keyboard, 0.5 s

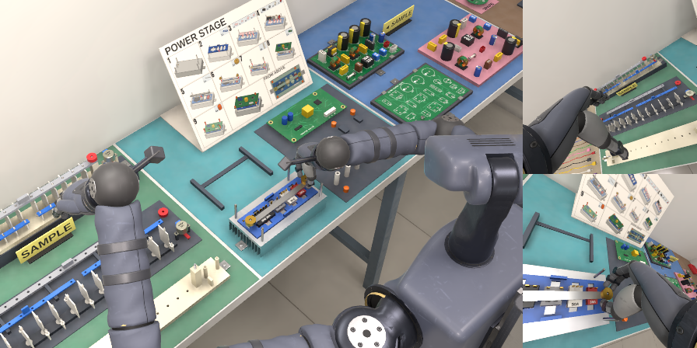R 121 1255 1087, 0 100 0, -26 0 97, 23, tips 15 28 124, 25 65 125, 6 66 125, -10 43 56, -22 42 50. L -287 980 741, 0 100 0, 77 0 -64, 96, tips 15 12 123, 21 -106 124, 4 -106 125, -13 -107 122, -28 -104 102. Base. Camera 1333, 1 75 66, 100 -1 0

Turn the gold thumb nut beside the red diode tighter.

R> q21 z6 thumb 0 -2 0 index -1 1 1 middle 0 1 0 ring 0 -1 8 little 1 -4 7
